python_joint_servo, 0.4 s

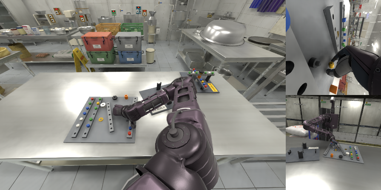R joints 52 74 -87 130 -1 -58 32, 448 -276 19, 46 -53 -71, 76 65 0, 15, tips 13 20 105, 13 58 106, 5 37 62, -8 34 56, -18 32 50. Torso joints 606. Base. Head -52 44. Camera 101 -68 531, 44 -57 -70, -79 -61 0
arm.servo_j([0.910, 1.295, -1.521, 2.274, -0.013, -1.014, 0.562])
arm.gripper.move(0.015)
arm.move_thumb(0.013, 0.020, 0.105)
arm.move_index(0.013, 0.058, 0.106)
arm.move_middle(0.005, 0.037, 0.062)
arm.move_ring(-0.008, 0.034, 0.056)
arm.move_little(-0.018, 0.032, 0.050)
torso.move(0.606)
base.move(0.000, 0.000, 0.000)
head.move(-0.909, 0.770)

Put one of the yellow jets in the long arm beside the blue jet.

arm.gripper.move(0.004)
arm.move_thumb(0.013, 0.027, 0.105)
arm.move_index(0.014, 0.048, 0.106)
arm.move_ring(-0.008, 0.033, 0.056)
base.move(0.000, 0.000, 0.001)
